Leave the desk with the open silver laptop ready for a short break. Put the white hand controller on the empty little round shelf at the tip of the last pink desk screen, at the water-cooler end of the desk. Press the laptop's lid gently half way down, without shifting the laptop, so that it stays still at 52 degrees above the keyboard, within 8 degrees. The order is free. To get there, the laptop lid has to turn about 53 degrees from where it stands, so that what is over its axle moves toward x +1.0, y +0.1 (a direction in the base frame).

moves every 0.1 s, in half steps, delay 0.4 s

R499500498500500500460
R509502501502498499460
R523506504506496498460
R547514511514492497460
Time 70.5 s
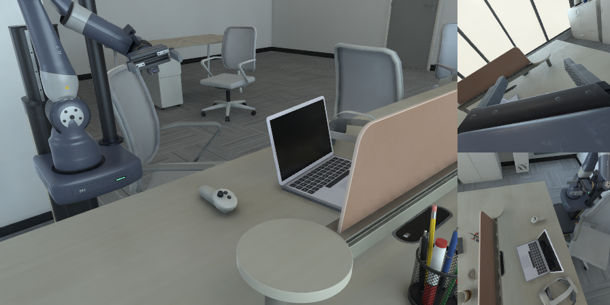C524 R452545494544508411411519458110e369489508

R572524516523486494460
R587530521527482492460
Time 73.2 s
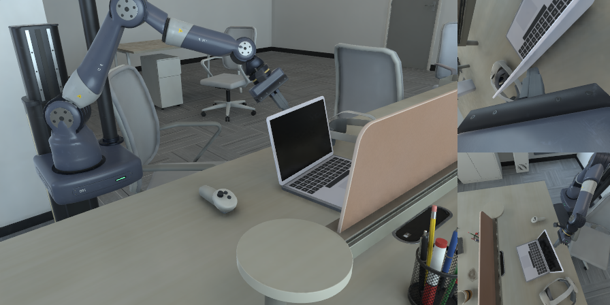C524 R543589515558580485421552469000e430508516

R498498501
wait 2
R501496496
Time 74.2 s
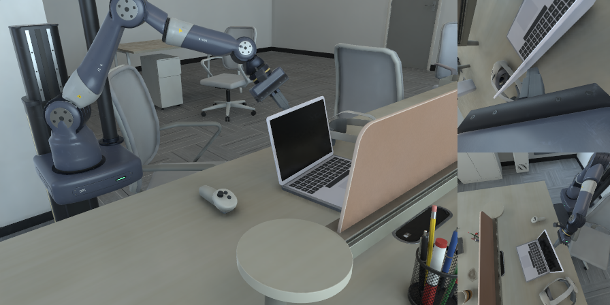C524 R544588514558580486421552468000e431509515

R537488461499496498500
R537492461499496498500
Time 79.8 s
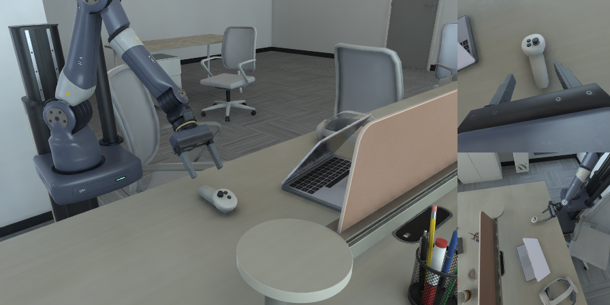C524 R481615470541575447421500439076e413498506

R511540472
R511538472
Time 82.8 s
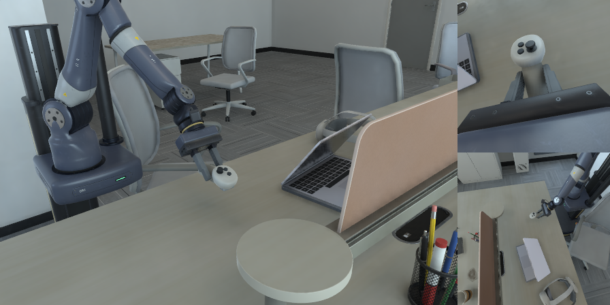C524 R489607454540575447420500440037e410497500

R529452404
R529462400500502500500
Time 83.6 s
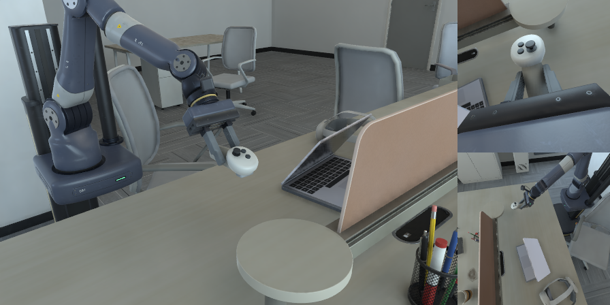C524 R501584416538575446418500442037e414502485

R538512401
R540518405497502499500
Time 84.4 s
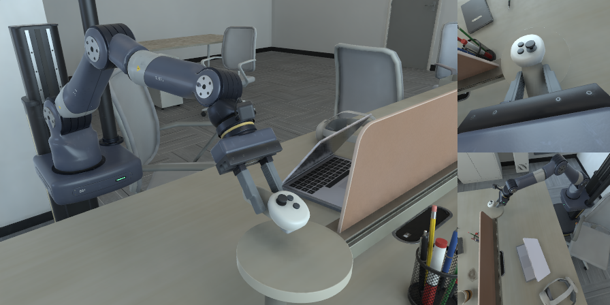C524 R519589372537575445417500444037e433535458

R499500498
hold
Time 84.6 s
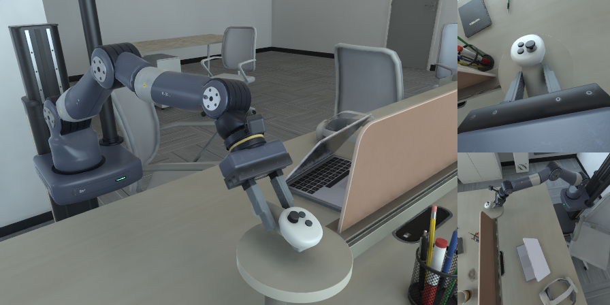C524 R522592368537575445417500444037e435542456

hold
hold
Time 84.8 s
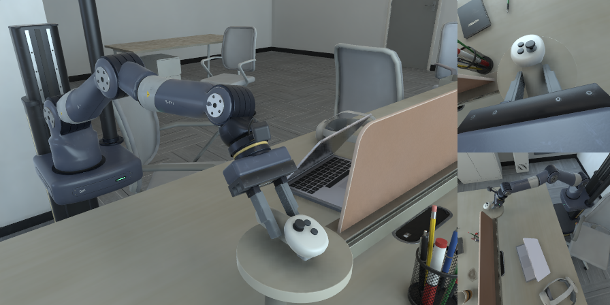C524 R522593367537574445417500444037e436544455

hold
hold
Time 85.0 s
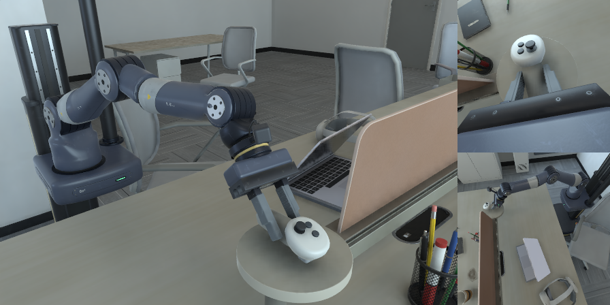C524 R522593366537574445417500444037e436544455

R499496503
hold
R496496501
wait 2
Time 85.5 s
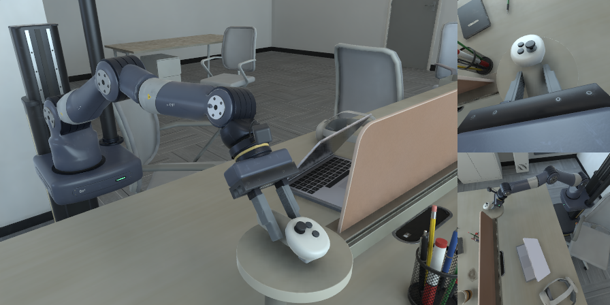C524 R523593367537574445417500444037e436544455

R498500501
R498504501
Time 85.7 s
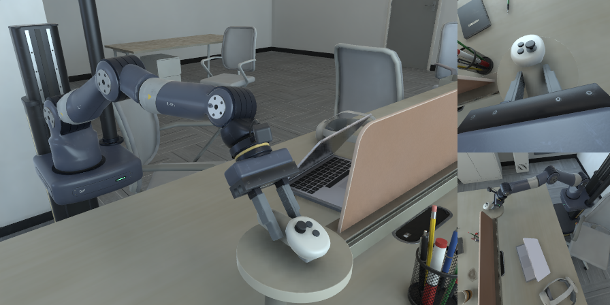C524 R523593367537574445417500444037e436544455

R498508501
R498508501
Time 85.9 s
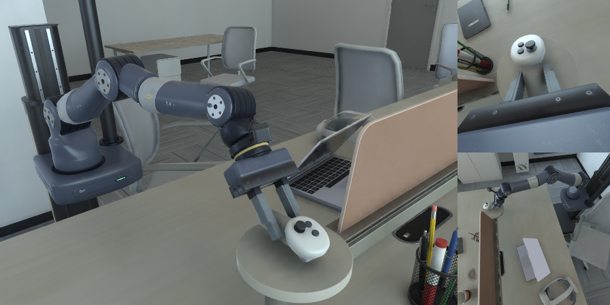C524 R522593367537574445417500444037e436543455

R498508501
R498508501
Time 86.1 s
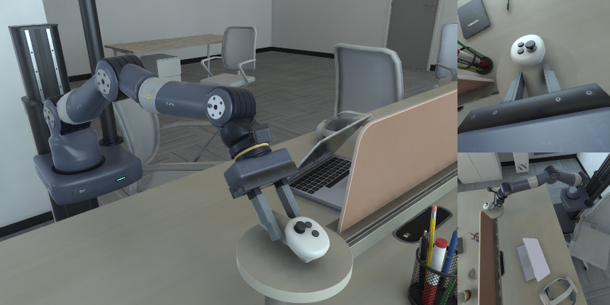C524 R522594367537574445417500444037e436544455

R498508501
R498508501
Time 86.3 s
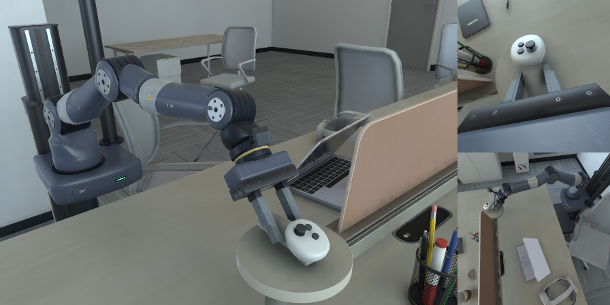C524 R522595367537574445417500444037e436544455

R496508501
R498498501
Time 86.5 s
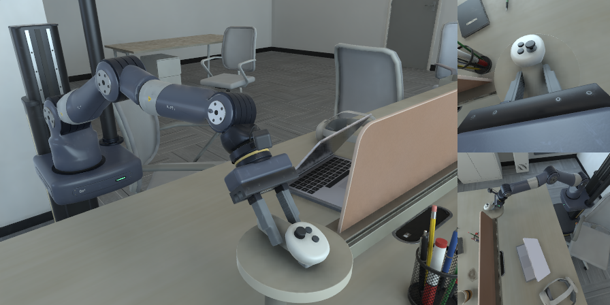C524 R523596367537574445417500444037e436544455

hold
hold
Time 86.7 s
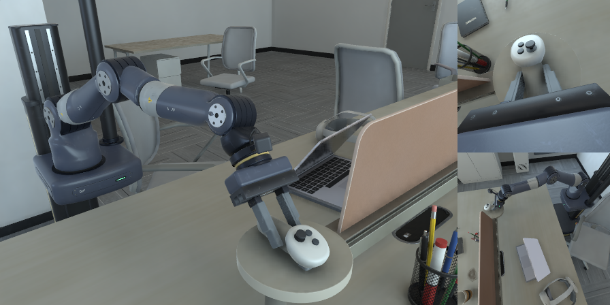C524 R523597367537574444417500444037e436544455

R496498501
hold
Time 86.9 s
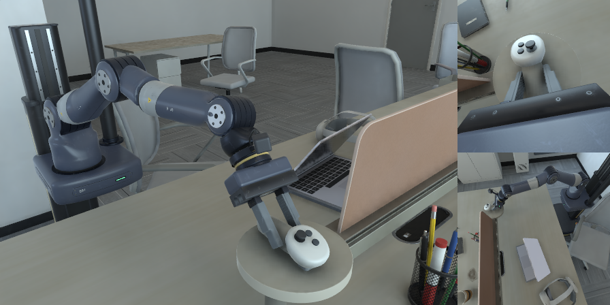C524 R523597367538574444417500444037e436544455

hold
R496498501500500500535
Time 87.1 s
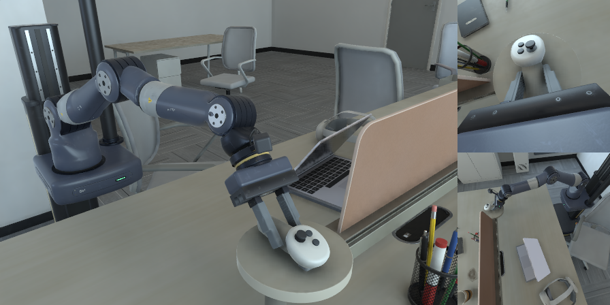C524 R523597367538574444417500444037e436544455

hold
hold
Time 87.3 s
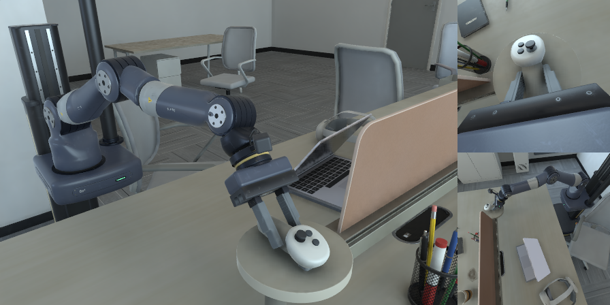C524 R523597367538574444417500444037e436544455

hold
hold
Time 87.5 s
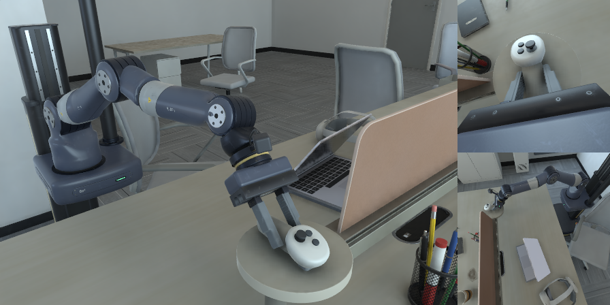C524 R523597367538574444417500444039e436544455

hold
R497496503
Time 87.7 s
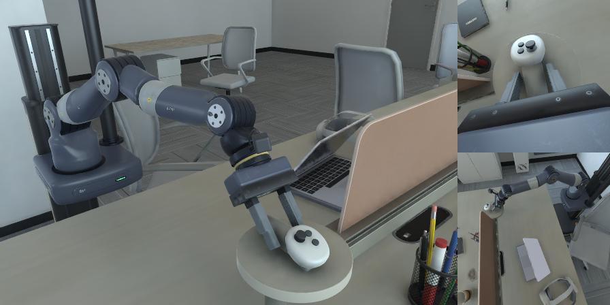C524 R522597367538574444417500444057e436544455

R493488509
R485476518
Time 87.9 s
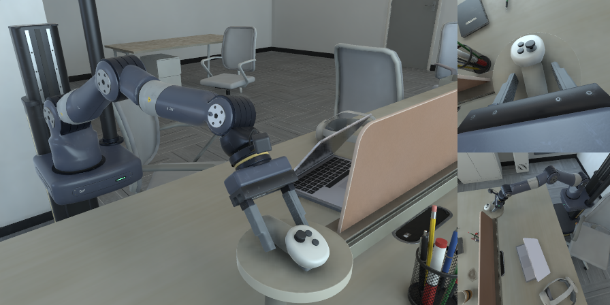C524 R522597367538574444417500444072e436544455

R474458535503502501500
R465446551
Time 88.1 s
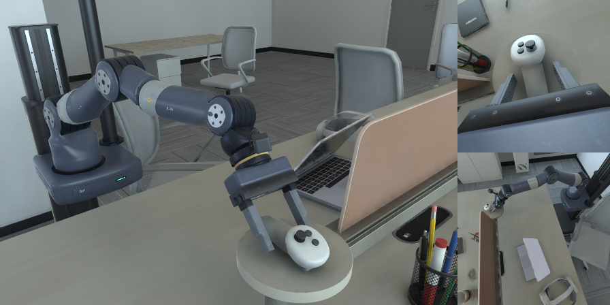C524 R522597367537574444417500444072e436544455

R459440564506500504500
R454442566511500507500
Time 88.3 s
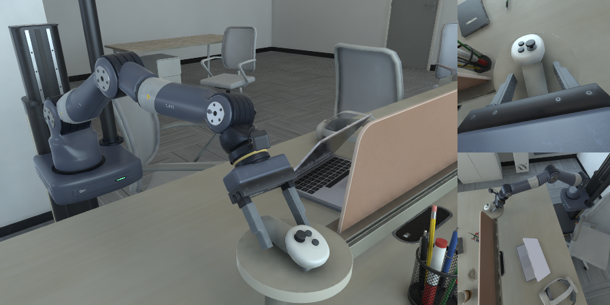C524 R521594368537574444417500444072e435539457

R455448563514500508500
R458454560511500507500
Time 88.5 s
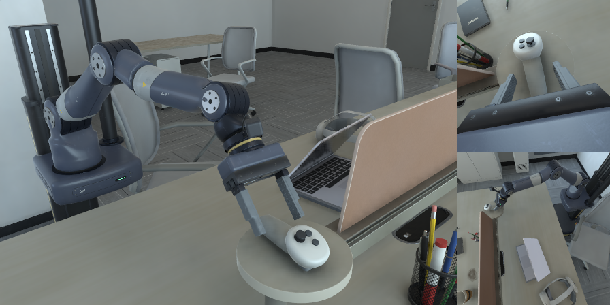C524 R518588374537575445417500445072e431530461

R469470543508500505500
R480480527
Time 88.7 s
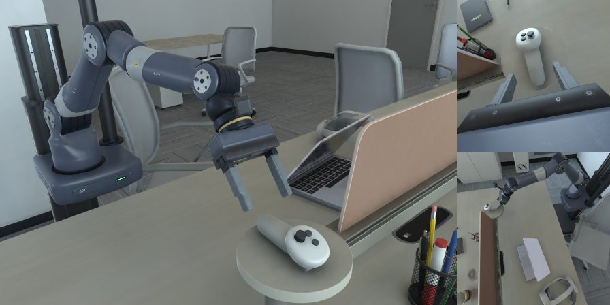C524 R513582381535577447417500445072e427521466

R490492512
hold
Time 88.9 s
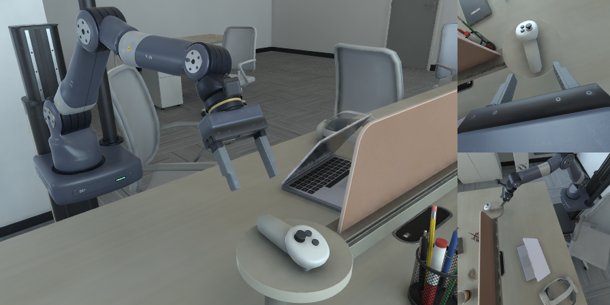C524 R509577388533580450417500444072e423515470

hold
hold
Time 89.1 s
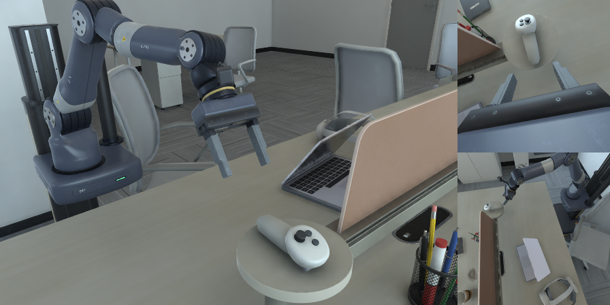C524 R506575391532582452417500444072e421513472

hold
hold
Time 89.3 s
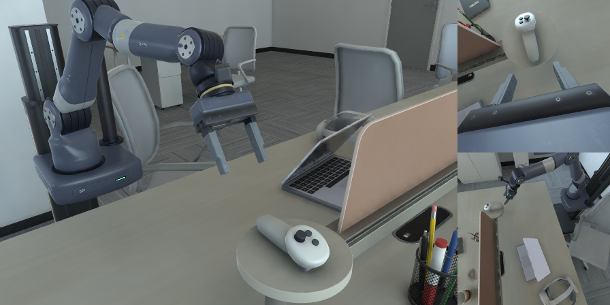C524 R506575391532582452417500444072e421512472

hold
hold
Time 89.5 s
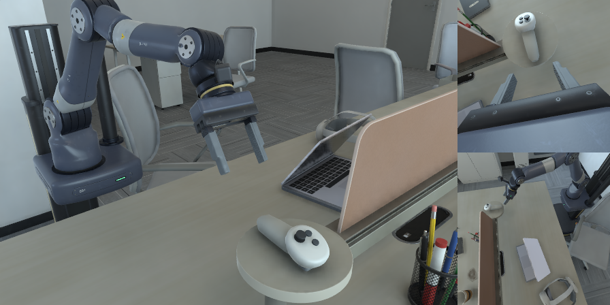C524 R506575391532582452417500444072e421512472

hold
hold
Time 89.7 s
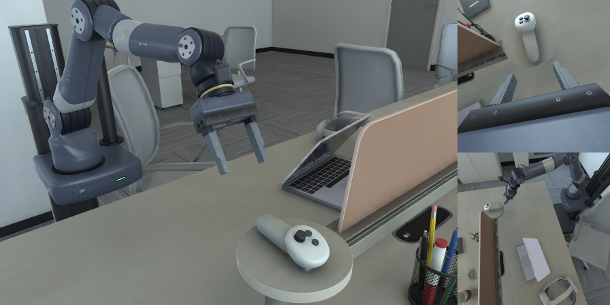C524 R506575391532582452417500444072e421512472

hold
hold
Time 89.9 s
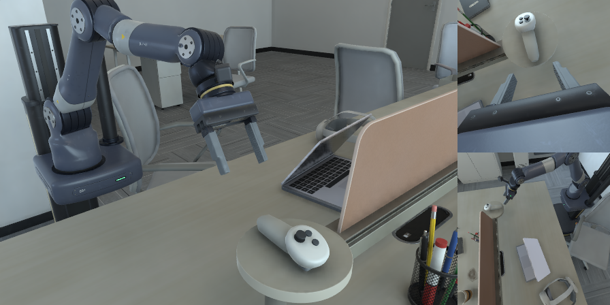C524 R506575391532582452417500444072e421512472

done
